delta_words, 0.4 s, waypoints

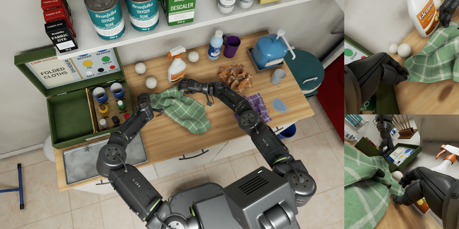R 66 1151 594, -65 74 14, -73 -67 15, 31, tips 13 18 104, 18 61 105, 3 61 105, -11 62 102, -24 64 92. L -119 1126 511, -2 99 14, 15 14 -98, 0, tips 13 -34 104, 18 -44 106, 4 -35 104, -10 -38 102, -23 -40 92. Base. Camera 2077, 1 93 37, 100 -1 0

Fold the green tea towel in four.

R left 1 tipaway 0 close 1t500500500i500500499m500499500r500500500l500500500 L right 0 tipaway 0 open 1t502477489i499515493m499503497r500500500l499499500 B500499500
